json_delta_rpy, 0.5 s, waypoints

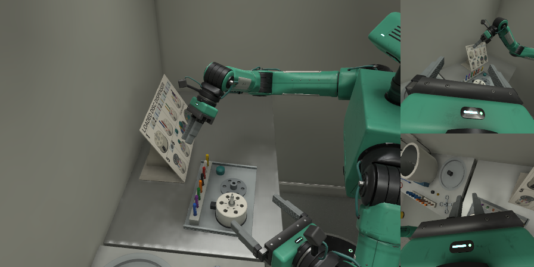R 617 161 1149, 30 58 -76, 63 -72 -29, 25. L 358 428 1217, 80 -59 -7, -59 -80 -3, 110. Base. Camera 330 859 1777, 26 -73 -63, -95 -31 -2

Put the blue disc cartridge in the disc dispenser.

{"right": {"position": {"x": -44.1, "y": 32.3, "z": -180.9}, "rotation": {"roll": -8.3, "pitch": -16.4, "yaw": -8.7}}, "left": {"position": {"x": -0.2, "y": -0.3, "z": 0.3}, "rotation": {"roll": 0.1, "pitch": -0.1, "yaw": 0.0}}, "base": {"forward": 0.0, "left": 0.1, "turn_left": 0.0}}
